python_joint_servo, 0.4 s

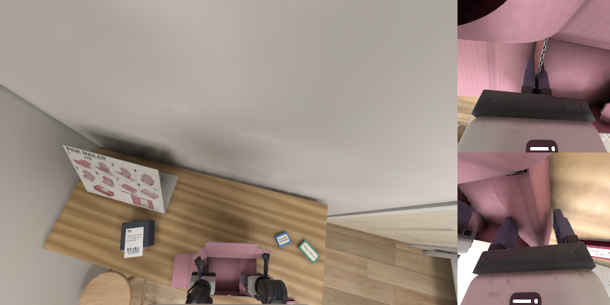R joints -49 -6 -8 99 9 -50 -2, 15 -94 52, 2 30 -95, -5 -95 -30, 65. L joints -48 -6 -15 88 -41 -23 36, 41 100 28, 40 -2 -92, -4 -100 0, 3. Torso joints 734. Base. Head 0 69. Camera 216 0 978, 36 0 -93, 0 -100 0
right.servo_j([-0.851, -0.100, -0.148, 1.727, 0.166, -0.868, -0.035])
right.gripper.move(0.065)
left.servo_j([-0.837, -0.105, -0.254, 1.544, -0.717, -0.398, 0.625])
left.gripper.move(0.003)
torso.move(0.734)
base.move(0.000, 0.000, 0.000)
head.move(0.000, 1.200)

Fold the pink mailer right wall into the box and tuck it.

right.servo_j([-0.851, -0.126, -0.137, 1.720, 0.100, -0.868, -0.014])
left.servo_j([-0.840, -0.121, -0.230, 1.524, -0.757, -0.348, 0.643])
left.gripper.move(0.000)
head.move(-0.002, 1.200)
